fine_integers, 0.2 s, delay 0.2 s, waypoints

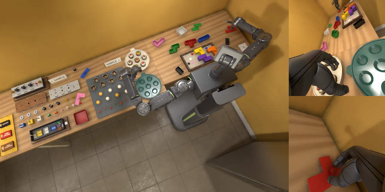R 509 -586 853, 0 0 -100, 52 -86 0, 28, tips 13 20 105, 17 60 106, 3 60 105, -7 27 56, -16 28 53. L 354 449 973, 0 0 -100, -49 87 0, 53, tips 13 -7 105, 18 -73 106, 3 -73 105, -7 -28 56, -16 -28 52. Base. Camera -194 542 2175, 28 -6 -96, -37 -93 -5
50922,-58562,85296,30239,8422,-3,2770,1292,1975,10463,1734,5963,10563,348,6047,10501,-744,2728,5632,-1646,2801,5280,35421,44892,97302,-7969,30346,13,5317,1269,-721,10454,1800,-7298,10551,342,-7299,10540,-728,-2781,5627,-1639,-2833,5225,0,0,0

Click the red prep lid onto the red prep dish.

50907,-58622,84503,30268,8387,-95,2865,1278,1983,10464,1734,6023,10477,253,6127,10415,-773,2681,5734,-1586,2813,5277,35406,44903,97302,-7970,30347,-4,5346,1261,-723,10451,1705,-7385,10581,348,-7277,10529,-733,-2704,5703,-1567,-2821,5275,0,-2,-6
